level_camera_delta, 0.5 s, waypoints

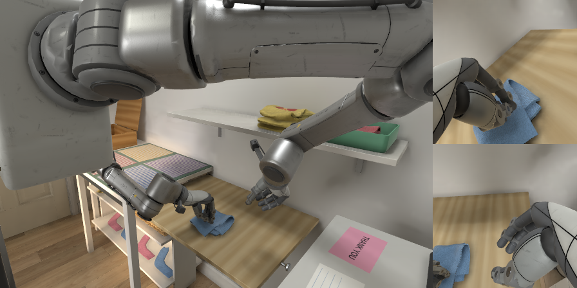R 124 369 658, -50 78 37, 80 25 55, 30, tips 15 28 134, 25 74 135, 6 74 135, -11 74 131. L -21 521 778, 21 96 16, -78 27 -57, 0, tips 20 -57 129, 27 -60 136, 5 -48 130, -11 -54 131. Base. Camera 1299, 1 29 96, 100 -2 0

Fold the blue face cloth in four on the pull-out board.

R500500500500500500499t500500500m500501500r500501500 L494503497499494500527t495529504i500487500m501476505r500482500 B500500500
